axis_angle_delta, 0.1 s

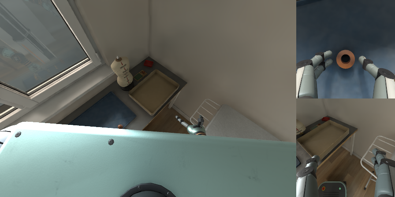R 301 -240 273, 77 3 -63, 3 -100 -1, 126, tips 0 -75 146, 12 74 147, -12 74 147. L 181 489 37, 35 21 -91, 50 -87 0, 66, tips 0 42 146, 12 -41 146, -12 -40 147. Base. Head 4 64. Camera 111 6 897, 44 3 -90, 7 -100 0

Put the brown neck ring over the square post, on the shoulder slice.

right position: 0.0 0.0 0.0; rotation: 0.67 0.74 -0.03 0.1; thumb: 0.0 0.0 0.0; index: 0.0 0.0 0.0; middle: 0.0 0.0 0.0
left position: 0.0 0.0 -0.7; rotation: -0.06 0.79 0.61 0.1; thumb: 0.0 0.1 0.0; index: 0.0 0.0 0.0; middle: 0.0 0.0 0.0
base: 0.0 0.0 0.0
